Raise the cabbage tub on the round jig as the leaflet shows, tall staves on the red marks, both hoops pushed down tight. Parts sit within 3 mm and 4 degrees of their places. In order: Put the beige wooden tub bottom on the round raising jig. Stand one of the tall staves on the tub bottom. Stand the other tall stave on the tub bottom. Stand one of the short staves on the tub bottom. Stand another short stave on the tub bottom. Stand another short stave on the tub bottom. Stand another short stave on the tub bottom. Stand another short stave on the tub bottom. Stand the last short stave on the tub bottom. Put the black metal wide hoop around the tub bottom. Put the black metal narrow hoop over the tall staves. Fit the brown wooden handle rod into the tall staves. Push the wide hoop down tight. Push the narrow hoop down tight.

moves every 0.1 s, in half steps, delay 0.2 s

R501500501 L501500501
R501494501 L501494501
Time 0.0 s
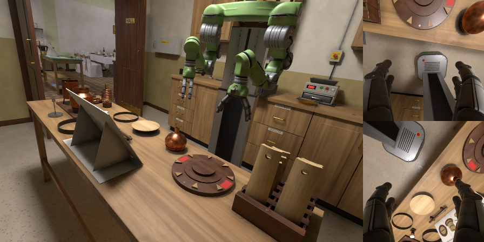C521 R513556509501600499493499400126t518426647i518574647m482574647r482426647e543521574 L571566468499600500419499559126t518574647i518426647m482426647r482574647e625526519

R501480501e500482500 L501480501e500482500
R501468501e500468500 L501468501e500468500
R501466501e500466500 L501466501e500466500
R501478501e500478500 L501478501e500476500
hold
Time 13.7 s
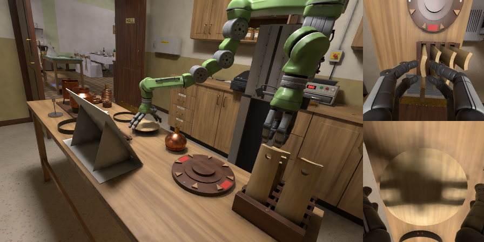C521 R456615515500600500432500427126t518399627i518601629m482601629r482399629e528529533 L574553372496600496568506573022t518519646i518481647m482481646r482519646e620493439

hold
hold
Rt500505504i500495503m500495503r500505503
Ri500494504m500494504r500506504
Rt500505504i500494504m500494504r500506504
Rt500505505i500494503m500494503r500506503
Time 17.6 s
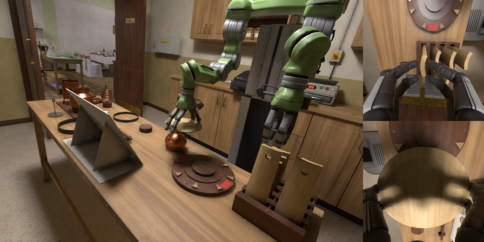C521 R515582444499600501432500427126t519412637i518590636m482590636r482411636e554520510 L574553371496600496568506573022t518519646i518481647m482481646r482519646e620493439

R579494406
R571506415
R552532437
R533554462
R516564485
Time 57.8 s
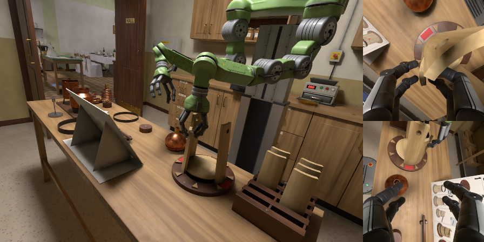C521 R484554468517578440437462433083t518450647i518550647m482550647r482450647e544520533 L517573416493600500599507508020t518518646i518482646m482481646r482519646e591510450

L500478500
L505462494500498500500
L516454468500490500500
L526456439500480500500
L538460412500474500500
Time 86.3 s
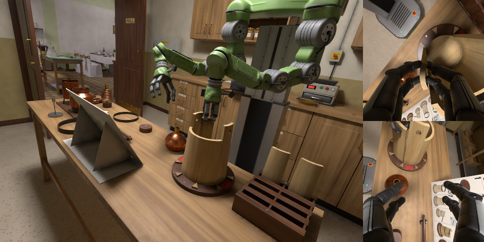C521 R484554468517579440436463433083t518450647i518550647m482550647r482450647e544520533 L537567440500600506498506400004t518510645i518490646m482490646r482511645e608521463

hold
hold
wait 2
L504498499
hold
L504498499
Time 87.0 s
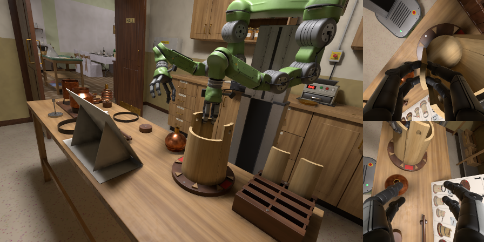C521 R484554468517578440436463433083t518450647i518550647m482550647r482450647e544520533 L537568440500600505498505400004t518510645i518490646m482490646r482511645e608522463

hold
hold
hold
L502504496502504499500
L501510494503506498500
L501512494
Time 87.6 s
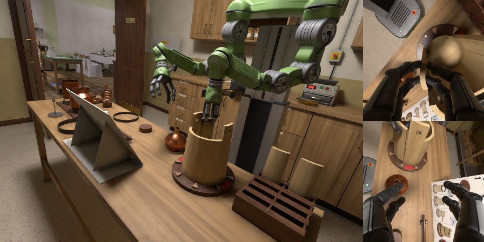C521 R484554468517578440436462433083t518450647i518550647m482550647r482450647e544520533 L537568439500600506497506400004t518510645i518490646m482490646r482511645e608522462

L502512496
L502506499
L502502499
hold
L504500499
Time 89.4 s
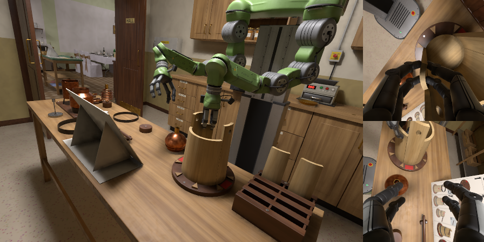C521 R484554468517578440436462433083t518450647i518550647m482550647r482450647e544520533 L536573438501600507496507400004t518510645i518490646m482490646r482511645e607523461

hold
L503500500t500483492i500526486m500526486r500475487
Lt500499500i500501500m500501500r500499500
Lt500501500i500499500m500499500r500501500
Lt500501500i500499500m500499500r500501500
Lt500501499i500499499m500499499r500501499
Lt500502499i500498499m500499499r500502499
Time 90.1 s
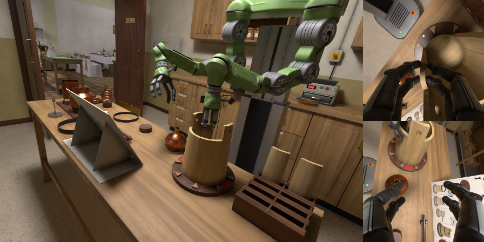C521 R484554468517578440436462433083t518450647i518550647m482550647r482450647e544520533 L537573437501600507496507400009t518512646i518487646m482488646r482513646e607524461

Lt500504499i500497499m500497499r500503499
Li500497500m500497500r500503500
Lt500501500i500497500m500497500
Lt500501501i500497501m500497501r500502501
Lt501501501
L502498503t501502501m500498501
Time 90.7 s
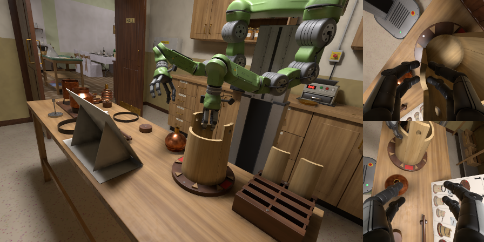C521 R484554468517578440436462433083t518450647i518550647m482550647r482450647e544520533 L537574437501600507496507400018t518516646i518483646m482483646r482517646e607524461

L502498506r500501501
L502498506
L502488503m500499500
L504470502
L522458499500508500500
L551456491500522500500
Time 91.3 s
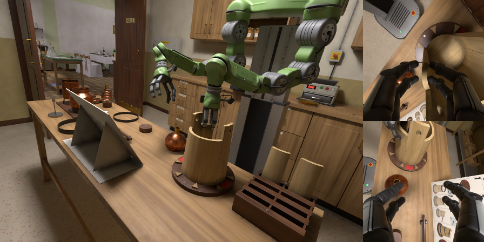C521 R484554468517578440436463433083t518450647i518550647m482550647r482450647e544520533 L536572438501600507496507400020t519518646i518482646m482482647r482518647e607522462

L578462477496530501500
Re499502498 L599470464491534502500e571490513
L607480453490536503500
L604490442490532503500
L601502435490528503500
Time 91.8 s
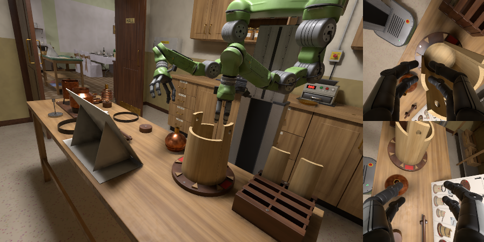C521 R484554468517578440436463433083t518450647i518550647m482550647r482450647e544520533 L554561432500600502473502404020t519518646i518482646m482481647r482518647e623521465

L595506427491526502500
L591512422494526499500
L590518420498524497500
L589522422499522498500
L584526425499520498500
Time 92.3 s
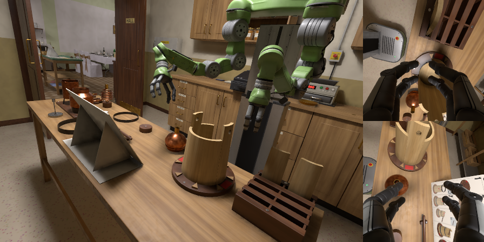C521 R484554468517578440436463433083t518450647i518550647m482550647r482450647e544521533 L580563413496600496449494414020t519518646i518482646m482481647r482518647e635528466

L571530438499516498500
L551534455499510498500
L529536475497506500500
L514536492
L504526499
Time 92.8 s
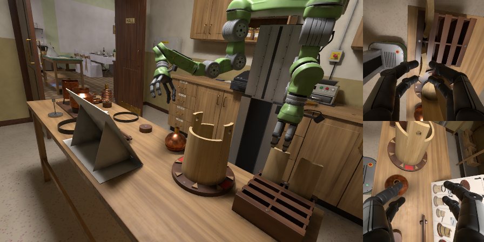C521 R484554468517579440436462433083t518450647i518550647m482550647r482450647e544521533 L598571397496600497437495423020t519518646i518482646m482481647r482518647e637534462

L501510502
hold
hold
hold
hold
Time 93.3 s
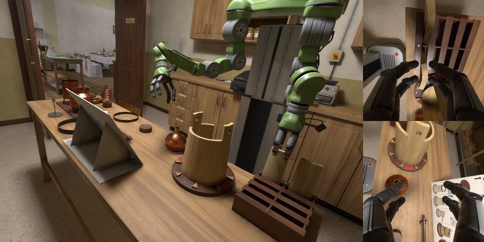C521 R484554468517579440436463433083t518450647i518550647m482550647r482450647e544521533 L599576396496600496436494423020t519518646i518482646m482481647r482518647e638536463

hold
L500500503
hold
L501498502
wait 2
Lt500498500i500502500m500503500r500497500
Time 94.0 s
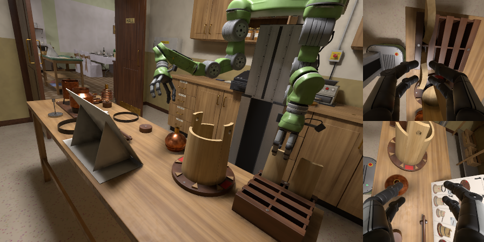C521 R484554468517579440436462433083t518450647i518550647m482550647r482450647e544521533 L599576396496600496436494423020t519518646i518482646m482481647r482518647e638536463

Lt500496500i500504500m500505500r500495500
Li500504500m500505500r500495500
Lt500496500i500504500m500505500r500495500
Lt500496500i500505500m500505500r500495500
Lt500496500m500505500r500495500
Lt500501500i500501500m500502499r500498499
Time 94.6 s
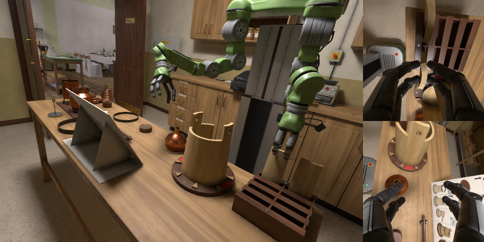C521 R484554468517579440436463433083t518450647i518550647m482550647r482450647e544521533 L599576396496600496436494423011t519513646i518486646m482487647r482513647e638536463

Lt500488494i500519491m500520490r500480490
Lt500475486i500536477m500537476r500463476
Lt500467478i500545465m500546464r500454463
Li500543466
hold
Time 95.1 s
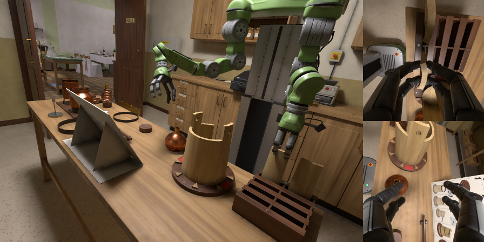C521 R484554468517579440436463433083t518450647i518550647m482550647r482450647e544521533 L599576396496600496436494423005t519510645i518490646m482490646r482510646e638536463

L501494502t499470480m500544466r500455465
L501474502
L501450502
L501428502
L498418504500494500500
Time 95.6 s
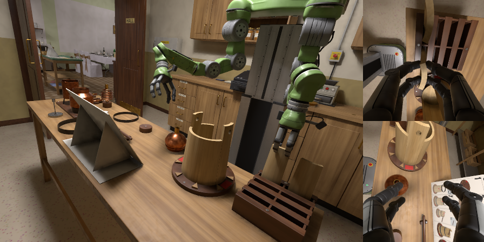C521 R484554468517579440436463433083t518450647i518550647m482550647r482450647e544521533 L599570396496600495436494423004t519510645i518489645m482490646r482510646e637533463

L487440515500472500500
L474472525502450499500
L470492530502440499500
L469498532500436500500
L468502530501436502500
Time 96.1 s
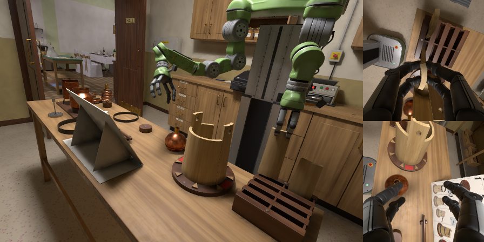C521 R484554468517579440436463433083t518450647i518550647m482550647r482450647e544521533 L594558401498600494464494407004t519510645i518489645m482490646r482510646e636523463

L468502530501438502500
L470502530500438500500
L469500529500438500500
L468502530501438502500e489494499
L468504530501436502500e485502497
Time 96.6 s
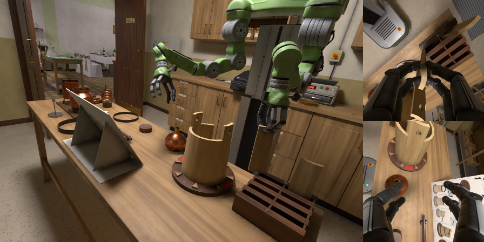C521 R484554468517579440436463433083t518450647i518550647m482550647r482450647e544521533 L584559409502600494523494403004t519510645i518489645m482490646r482510646e635518466

L469504529500436500500e485498497
L470502526500438500500e485496497
L470504526500438500500
L470506526501436502500e482494496
L467504523500436503500e480496493
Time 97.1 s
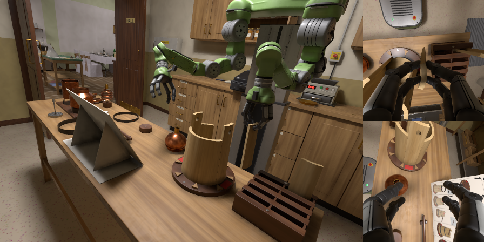C521 R484554468517579440436463433083t518450647i518550647m482550647r482450647e544521533 L575560416505600496574494433004t519510645i518489645m482490646r482510646e631517465

L467504520500438500500e478496491
L466502518500438500500e475494491
Re499502498 L465506517501438502500e478490494
L465510510500444503500
L465516504498454501500
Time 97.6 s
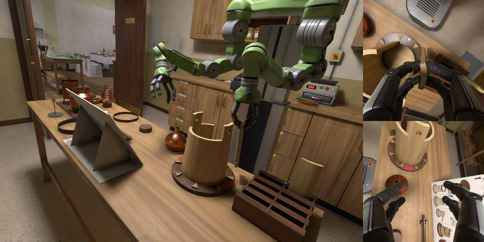C521 R484554468517579440436462433083t518450647i518550647m482550647r482450647e544521533 L565562422506600500599494487004t519510645i518489645m482490646r482510646e625516463

L469522496500472500500
L475524491
L488514494
L499504498
hold
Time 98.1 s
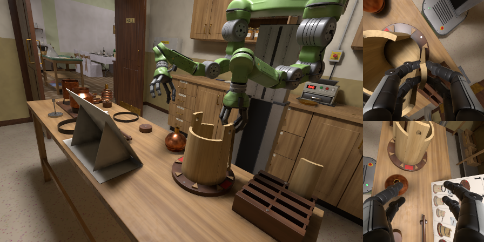C521 R484554468517579440436463433083t518450647i518550647m482550647r482450647e544521533 L557568421507600501599493510004t519510645i518489645m482490646r482510646e619516460

hold
hold
hold
L499506498500500503500
L498512497498502504500
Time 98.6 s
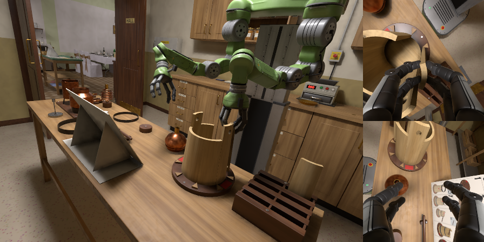C521 R484554468517578440436462433083t518450647i518550647m482550647r482450647e544521533 L557567421506600501599494509004t519510645i518489645m482490646r482510646e619516460

L498512497
L499510498
L500506500
L500502500
L501500502
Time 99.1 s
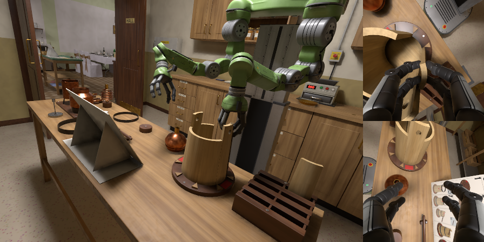C521 R484554468517578440436462433083t518450647i518550647m482550647r482450647e544521533 L556571420505600500600495509004t519510645i518489645m482490646r482510646e619518460

hold
hold
L503498500
Lt499470481i500544465m500544465
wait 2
L502500499
hold
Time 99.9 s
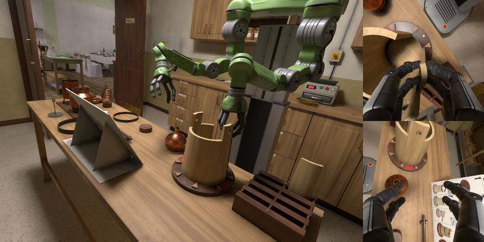C521 R484554468517578440436463433083t518450647i518550647m482550647r482450647e544521533 L556571420505600500600495509004t519510645i518490645m482490646r482510646e619518460

L500506500
L500512500
L500508500
L500502500
L498500501
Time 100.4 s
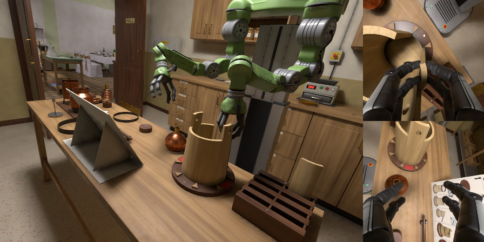C521 R484554468517578440436463433083t518450647i518550647m482550647r482450647e544521533 L556573420505600500600495509004t519510645i518490645m482490646r482510646e618519460

L498498501
L500498500
hold
L503500500
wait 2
Lt500477486i500536476m500536476r500464476
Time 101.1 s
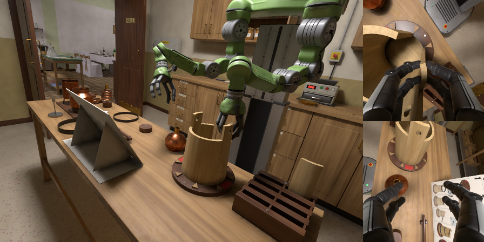C521 R484554468517578440436463433083t518450647i518550647m482550647r482450647e544521533 L555573420505600500600495509005t519510645i518489646m482490646r482511646e618519460

Lt500492496i500514494m500514494r500486494
Lt500501500i500500501m500500501r500500501
Lt500501500i500499500m500499500r500501500
Lt500501500i500498500m500499500r500501500
Lt500501499i500498499m500498499r500501499
Lt500503499i500497499m500497499r500503499
Lm500497499
Lt500502500i500498500m500498500
Lt500501502i500498501m500497501r500503501
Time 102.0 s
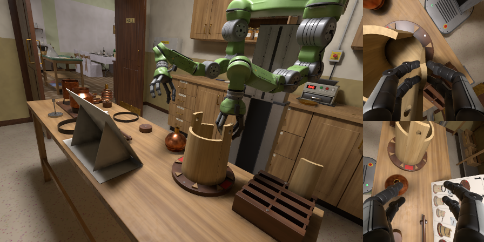C521 R484554468517578440436463433083t518450647i518550647m482550647r482450647e544521533 L555573420505600500600495509013t519514645i518485646m482486646r482514646e618519460

Lt500502502i500498501
Li500498501
L506498501t499502500m500498500
L508500501m500499500r500501500
L508496501i500499500
L506480501
L504460502500504500500
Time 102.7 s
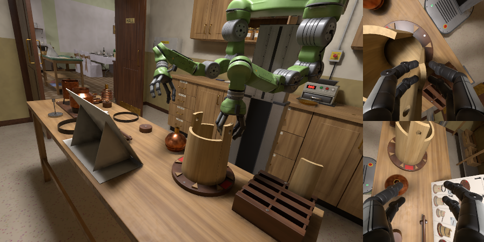C521 R484554468517578440436463433083t518450647i518550647m482550647r482450647e544521533 L556574420505600500600495509020t518518646i518482647m482482646r482518647e619519460

L510440510500518500500
L519428515500530503500
L536422498500526507500e521482501
L554424468502514509500e524492492
Re500494500 L567456436502490509500
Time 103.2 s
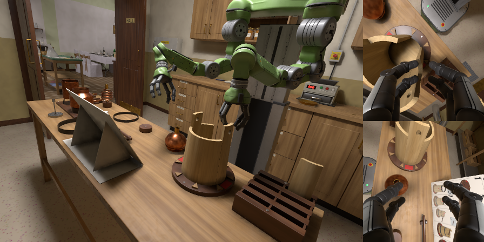C521 R484554468517578440436463433083t518450647i518550647m482550647r482450647e544521533 L559559421502600499600498494021t518518646i518482647m482482646r482518647e622514462

L572494417502468509500
L580516413502458506500
L585526420500454503500
L587530430498452501500
L592536436499452498500
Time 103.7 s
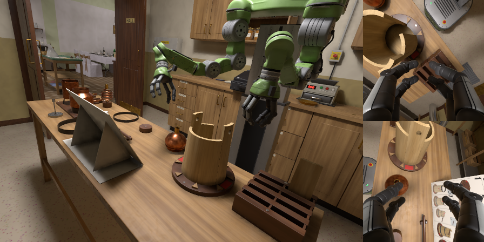C521 R484554468517578440436463433083t518450647i518550647m482550647r482450647e544520533 L577554403494600500599506514021t518518646i518482647m482482646r482518647e630515458

L596538441499452498500
L597538445497452500500
L594536455497454500500
L588536463499458498500e519520495
Re499502498 L566538474499468498500e512524496
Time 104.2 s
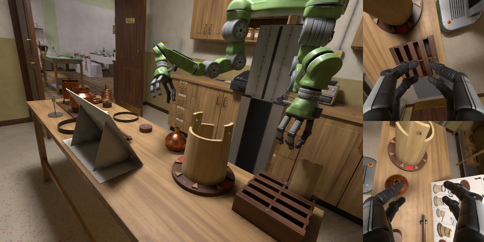C521 R484554468517578440436462433083t518450647i518550647m482550647r482450647e544520533 L603564386494600497583506556021t518518646i518482647m482482646r482518647e637520456

L543536484499478498500
L522534493
L507532500
L501518502
hold
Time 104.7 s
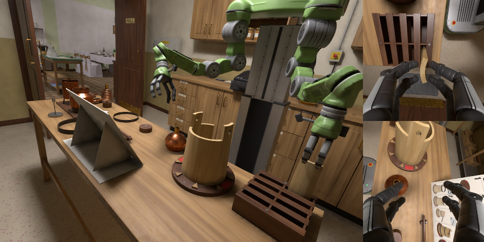C521 R484554468517579440436462433083t518450647i518550647m482550647r482450647e544521533 L616574381496600497569505573021t518518646i518482647m482482646r482518647e639525456

hold
Lt500498500i500503500m500502500r500497500
Lt500496500i500505500m500505500r500495500
Lr500495500
Lt500496501i500505500m500505500r500495500
Lt500496501i500505500m500505500r500495500
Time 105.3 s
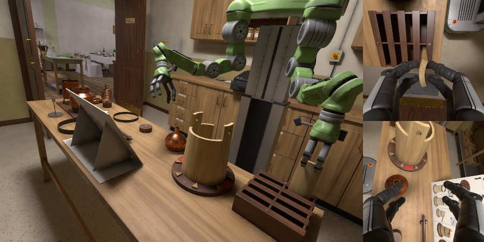C521 R484554468517579440436462433083t518450647i518550647m482550647r482450647e544521533 L615575381496600496569506572015t518516646i518485647m482484647r482515647e639525456

Lt500496500i500505500m500505500r500495500
Lt500499500i500501500m500501500r500498500
Lt500486493i500520490m500520490r500480490
Lt500474484i500537476m500536476r500463475
Lt500466476i500546463m500546463r500454462
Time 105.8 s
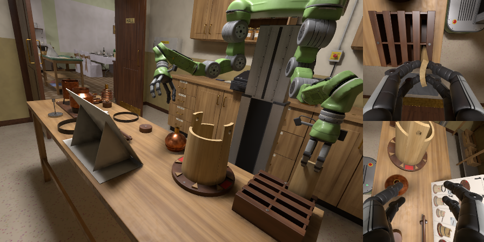C521 R484554468517579440436462433083t518450647i518550647m482550647r482450647e544521533 L615575381496600496569506572008t518512647i518488647m482488647r482512647e639525456

Lt501467478i500545465m500545465r500455464
Lt501468479r500456465
L501494502t501469479
L501474502i500545465
L501452502
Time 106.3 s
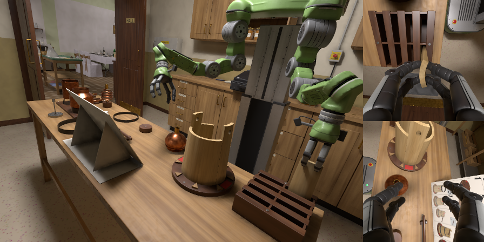C521 R484554468517579440436463433083t518450647i518550647m482550647r482450647e544521533 L615575380496600496569506572004t518510645i518489646m482489646r482510646e639525456

L501428502
L498418504500504500500
L489440511500526500500
L478468517500550500500
L473488521502560499500
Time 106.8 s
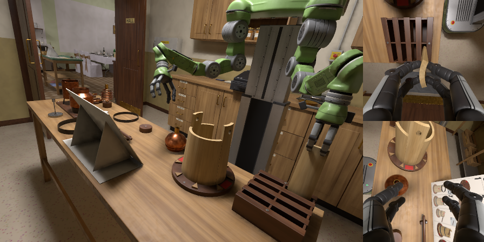C521 R484554468517579440436462433083t518450647i518550647m482550647r482450647e544521533 L614559381495600495575507566004t518510645i518489646m482489646r482510646e639518455

L471496522502562499500
L471498522500562500500
L471498522500562500500
L471500522501562502500
L471498522501560502500
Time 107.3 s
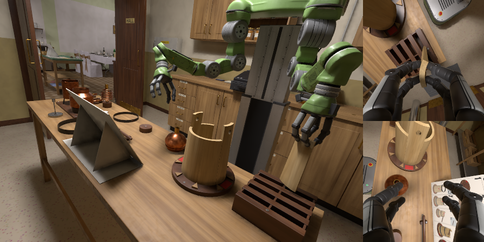C521 R484554468517579440436463433083t518450647i518550647m482550647r482450647e544521533 L606557387495600499599505514004t518510645i518489646m482489646r482510646e637518456

L471498522500560500500
L471498522500562500500
L470498523500562500500e491496502
L470498523500560500500
L473498524501560502500
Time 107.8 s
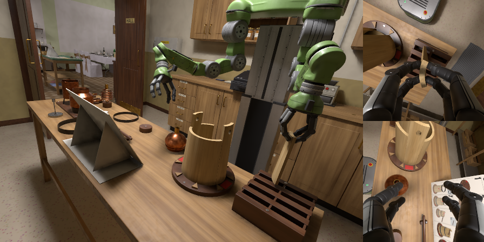C521 R484554468517579440436463433083t518450647i518550647m482550647r482450647e544520533 L597557393495600502589505456004t518510645i518489646m482489646r482510646e635519457

L473498524501562502500e490498500
L471498525500562500500e488496501
L470498526500562500500e488496501
Re499502498 L470500526500560500500e490494503
L470500526501560502500
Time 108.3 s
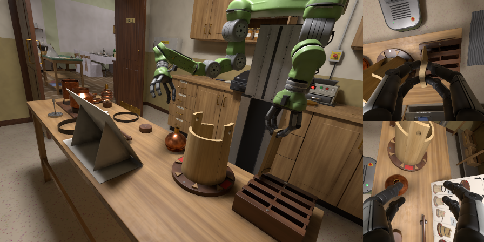C521 R484554468517579440436463433083t518450647i518550647m482550647r482450647e544520533 L589557399497600505549506413004t518510645i518489646m482489646r482510646e632518457

L471498528501562502500
Re499502498 L469498529498562501500e488498504
Re499504498 L470500530498560501500e489494506
L470500533500562500500e488498504
L468500537500562500500e486502505
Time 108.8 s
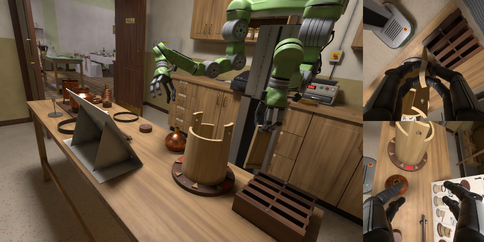C521 R484554468517579440436462433083t518450647i518550647m482550647r482450647e544521533 L580558407500600506493506400004t518510645i518489646m482489646r482510646e629517459

L466500541501560502500e488498507
L462502552501560502500e489500511
L458506563500558500500e487502515
L446510577500546500500e483502518
L434512584501528502500e477502516
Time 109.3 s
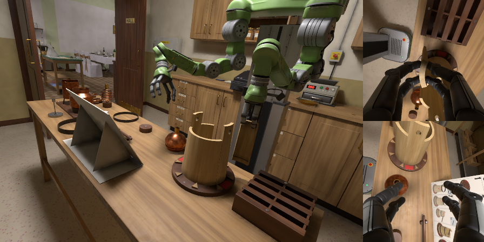C521 R484554468517579440436463433083t518450647i518550647m482550647r482450647e544521533 L569559420504600504439506421004t518510645i518489646m482489646r482510646e626517462

L431520574501506502500e469500509
L435528550501492502500t501470480i500545464m500545465r500456466e465498504
L453528518e469502496
Re500494500 L475526494500496503500
L490516490500496503500
